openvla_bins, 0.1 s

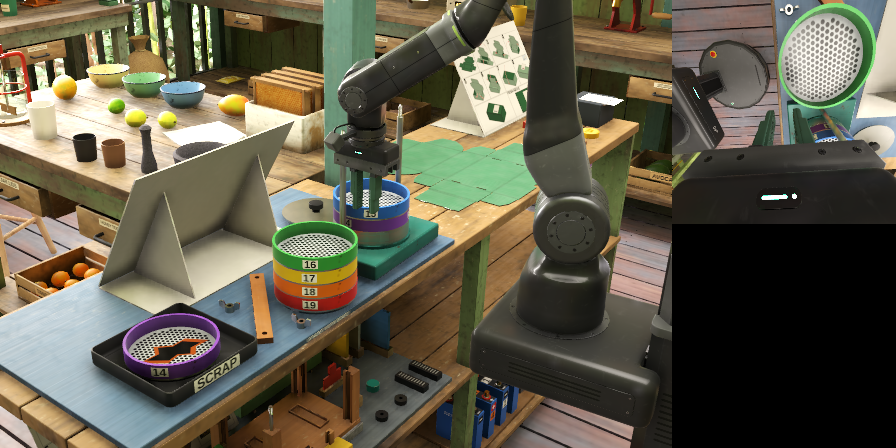R 54 -37 1485, 1 90 43, -81 -25 53, 25. Camera 796, 0 -91 -42

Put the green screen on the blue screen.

121 134 120 128 128 128 59
